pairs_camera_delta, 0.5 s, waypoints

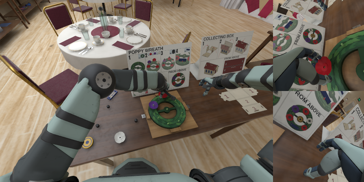R 405 -10 653, -1 62 79, 15 -78 61, 67, tips 13 0 104, 20 79 105, 5 79 105, -8 34 56. L 166 16 667, 0 62 79, -56 65 -51, 50, tips 13 -5 104, 20 -68 105, 5 -68 105, -8 -35 48. Base. Camera 604, 0 -62 -79

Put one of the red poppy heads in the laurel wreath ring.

R: position x=-1 y=-1 z=+0 rotation rx=+0.1 ry=+0.0 rz=+0.0 thumb thumb_x=+0 thumb_y=+0 thumb_z=+0 index index_x=+0 index_y=+0 index_z=+0 middle middle_x=+0 middle_y=+0 middle_z=+0 ring ring_x=+0 ring_y=+0 ring_z=-1 | L: position x=+5 y=+1 z=+1 rotation rx=+0.4 ry=+0.4 rz=-0.3 grip=-14 thumb thumb_x=+0 thumb_y=-9 thumb_z=+0 index index_x=-1 index_y=+5 index_z=-1 middle middle_x=+0 middle_y=+3 middle_z=+0 ring ring_x=+0 ring_y=+0 ring_z=+0 | base forward=+0 left=+0 turn_left=+0.0
